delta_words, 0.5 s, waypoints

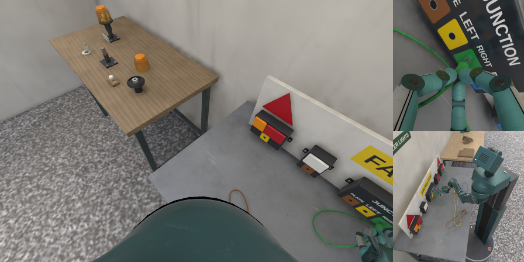R 566 635 61, 62 48 62, 78 -42 -46, 6, tips 0 -12 152, 8 5 152, -11 6 152. Base. Camera 700, 0 81 58, 100 0 0

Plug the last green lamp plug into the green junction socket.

R right 6 away 6 close 6t500505498i500499500m504495497 B500500500
